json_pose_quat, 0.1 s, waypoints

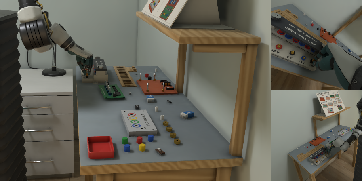R 186 -425 45, 3 -12 -99, 7 -99 12, 0, tips 15 41 125, 17 57 127, 6 45 62, -11 43 56, -22 42 51. Base. Camera -1392 -639 474, 95 -1 -31, 0 -100 4
{"arm": {"position": [0.186, -0.425, 0.045], "rotation": [0.058, 0.998, 0.034, 0.015], "gripper": 0.000, "thumb": [0.015, 0.041, 0.125], "index": [0.017, 0.057, 0.127], "middle": [0.006, 0.045, 0.062], "ring": [-0.011, 0.043, 0.056], "little": [-0.022, 0.042, 0.051]}, "base": [0.000, 0.000, 0.000]}

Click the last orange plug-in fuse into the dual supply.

{"arm": {"position": [0.186, -0.425, 0.046], "rotation": [0.060, 0.997, 0.035, 0.016], "thumb": [0.014, 0.037, 0.125], "index": [0.017, 0.060, 0.127], "middle": [0.006, 0.045, 0.063], "ring": [-0.011, 0.043, 0.055], "little": [-0.022, 0.042, 0.050]}}
